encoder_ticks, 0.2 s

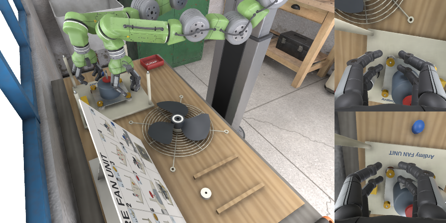R joints -6 60 10 29 127 124 -37, 703 -170 89, 0 -17 -99, -100 2 0, 34, tips 18 -25 147, 18 25 147, -18 24 146, -18 -25 147. L joints -24 38 47 13 122 134 -29, 599 4 88, -6 17 -98, 100 -1 -7, 34, tips 19 25 146, 18 -25 147, -18 -25 147, -18 25 147. Torso joints 669. Base. Camera 873 666 630, -42 -58 -69, -81 58 1
1974,2729,2162,2380,3491,3459,1624,34,18,-25,147,18,25,147,-18,24,146,-18,-25,147,1775,2484,2585,2199,3436,3576,1723,34,19,25,146,18,-25,147,-18,-25,147,-18,25,147,669,0,0,2048

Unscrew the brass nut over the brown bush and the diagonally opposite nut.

1974,2722,2172,2388,3479,3478,1610,34,18,-25,147,18,25,146,-18,25,146,-18,-25,146,1774,2485,2590,2200,3428,3588,1715,34,19,25,147,18,-25,147,-18,-25,147,-18,25,147,657,0,0,2048
